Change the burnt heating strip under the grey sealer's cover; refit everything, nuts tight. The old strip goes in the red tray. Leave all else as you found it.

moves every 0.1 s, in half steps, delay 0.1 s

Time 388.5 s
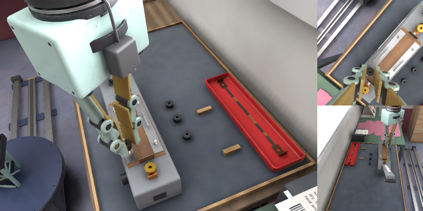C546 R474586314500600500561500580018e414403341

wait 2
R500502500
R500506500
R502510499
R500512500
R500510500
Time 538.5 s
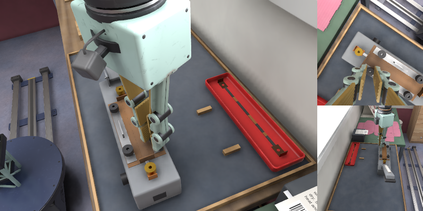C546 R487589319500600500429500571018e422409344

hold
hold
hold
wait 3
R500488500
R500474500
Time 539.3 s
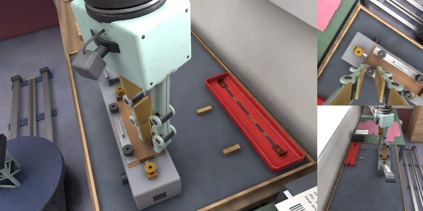C546 R487589319500600500430500571027e422409344

R498468501500494500500
R495472503500488500500
R484482517500482500500
R469488530500478500500
R451498551500468500500
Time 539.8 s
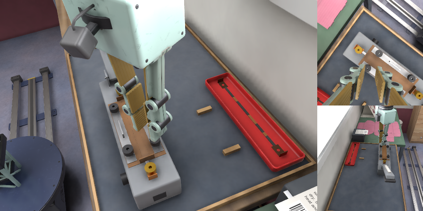C546 R484582321500600500423500564027e418404346

R438500563500460500500
R433498571501458502500
R435498567501460502500
R448502553502468503500
R461502540502476503500
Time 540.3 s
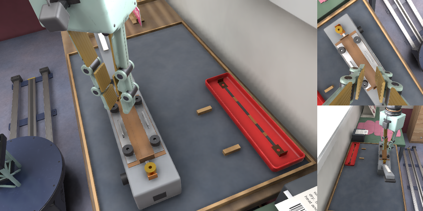C546 R469582337502600499406502533027e412396355

R480508521502488503500
R492512510502496503500
R499510503
hold
hold
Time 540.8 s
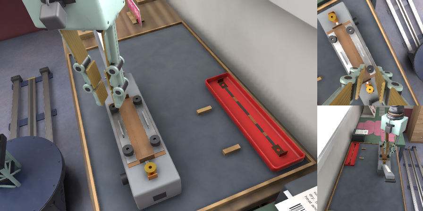C546 R465584342500600500403500526027e412395358

hold
hold
hold
R500512500
R499522498
R500528500
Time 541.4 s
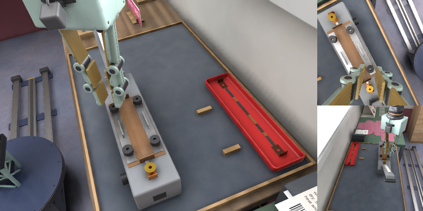C546 R465585342500600500403500526027e412396358

R500522500
R500512500
hold
hold
R500500500500498500473
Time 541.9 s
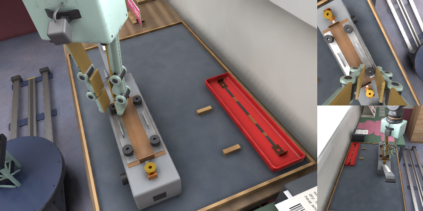C546 R465589341500600500403500526027e415399357

hold
hold
hold
hold
hold
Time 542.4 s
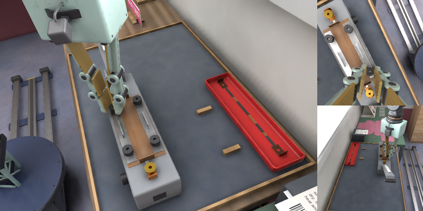C546 R465589341500600500403500525018e415399357

hold
hold
R500500500500526500500
R500500500500552500500
R500500500499562498500
R500500500499558498500
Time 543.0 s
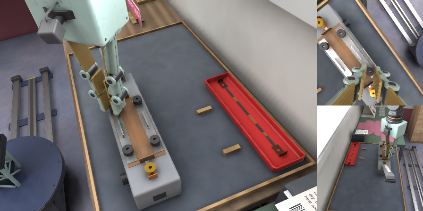C546 R465589341500600500411500547018e415399357

R500500500500538500500
hold
hold
R500500500500504500510
R500500500500504500509
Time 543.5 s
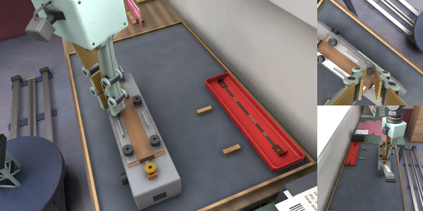C546 R465589341500600500423500564018e415399357

hold
hold
hold
hold
hold
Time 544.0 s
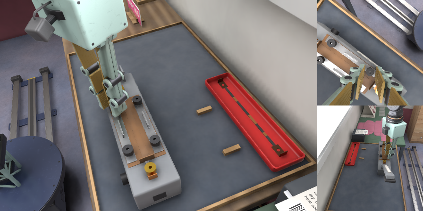C546 R465589341500600500424500565027e415399357

hold
R500488500
R500474500
R500466500500504500500
R500464500500512500540
R506452494500524500540
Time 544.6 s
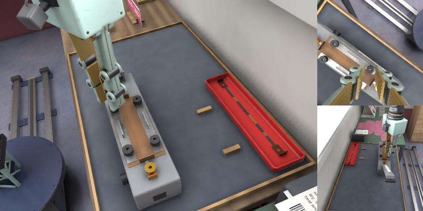C546 R465584341500600500426500567027e412396358

R514434485500534500540
R529428471501540502540
R539430460501544502540
R540438457500540500540
R532448464500532500539
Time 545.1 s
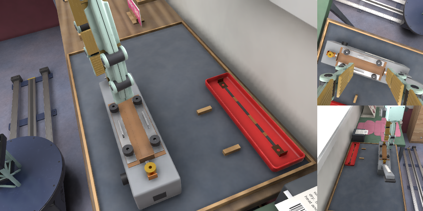C546 R471567335500600500452500588089e404389358

R523464477500522500500
R516480483500516500500
R506492491
R502498496
hold
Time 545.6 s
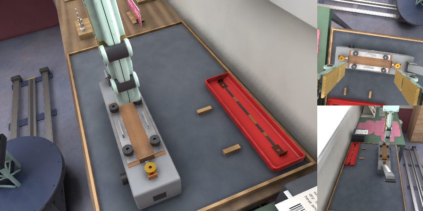C546 R475560330500600501466499594121e401387356

hold
hold
hold
hold
hold
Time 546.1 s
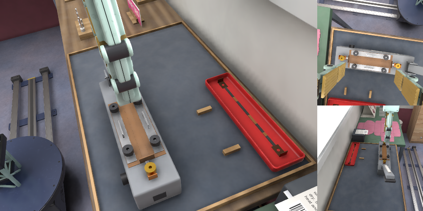C546 R476560330500600500466500594121e401387356

hold
hold
hold
hold
hold
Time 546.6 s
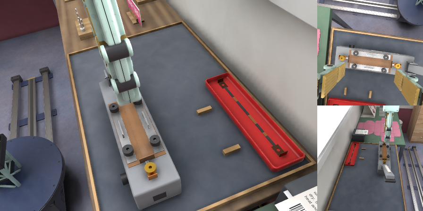C546 R476560330500600500466500594121e401387356

done
